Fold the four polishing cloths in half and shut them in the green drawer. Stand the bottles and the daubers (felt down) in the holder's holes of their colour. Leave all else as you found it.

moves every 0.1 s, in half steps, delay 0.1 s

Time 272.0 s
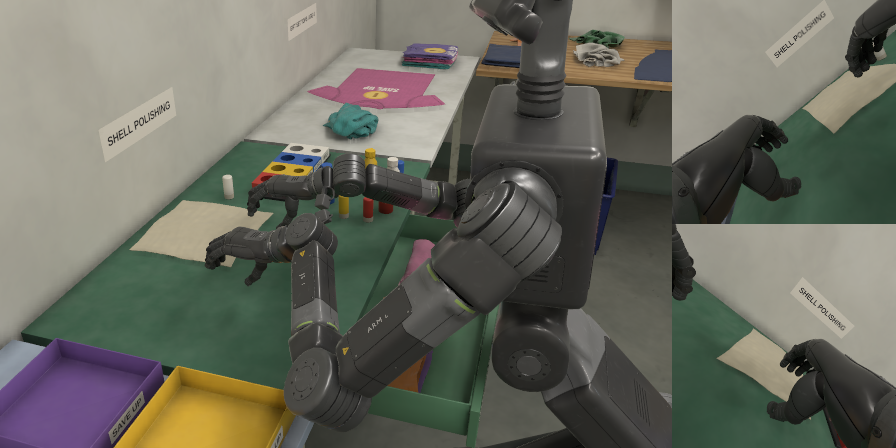C530 R457673565453587514416451523055t515511625i521582626m504582625r488582622l472584609e573669567 L445673515458588522579547460055t515488624i521418626m504418625r487418622l473415609e493658416

R469496563498508501500 L463496568501508502500
R469494563501508502500 L464494569501508502500
R469496563501508502500 L463492568502508503500
R473494558501508502500 L467494562502508503500
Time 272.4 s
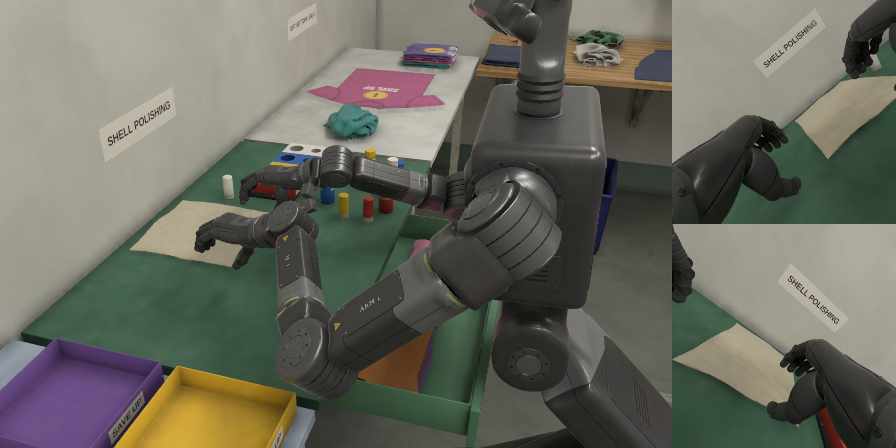C530 R450673577453587516418451528055t515511625i521582626m504582625r488582622l472584609e568666570 L438673529459588524576548456055t515488624i521418626m504418625r487418622l473415609e490654428

R482494539 L477496540
hold
hold
L502496496
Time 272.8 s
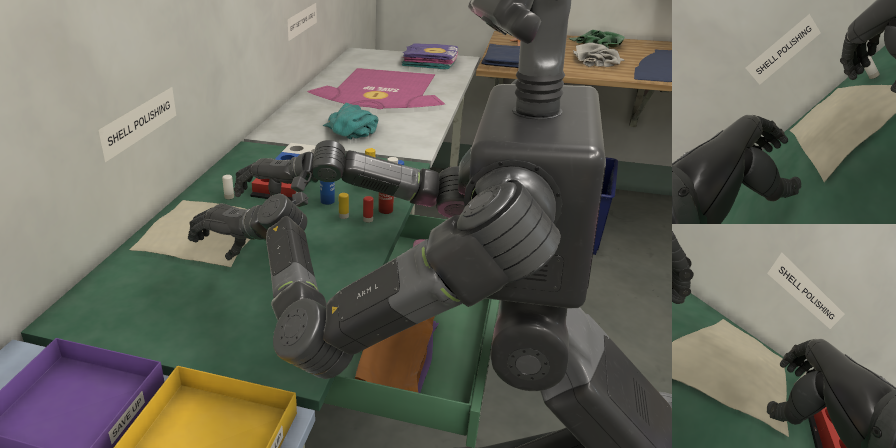C530 R448673583453587517418450529055t515511625i521582626m504582625r488582622l472584609e566664572 L435673534459587526575549455055t515488624i521418626m504418625r487418622l473415609e489653433

hold
L502498499
hold
R502498496
hold
R502498496
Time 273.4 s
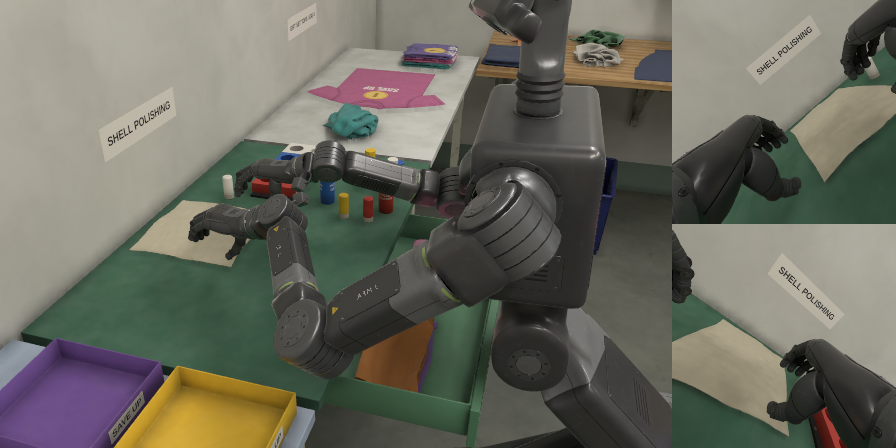C530 R448673583453587517418450529055t515511625i521582626m504582625r488582622l472584609e566664571 L435673534458587526574549455055t515488624i521418626m504418625r487418622l473415609e489653433

hold
hold
R498500504500502500500 L498500504
R494502509 L493502510500502500500
R490504517500502500500 L489504518
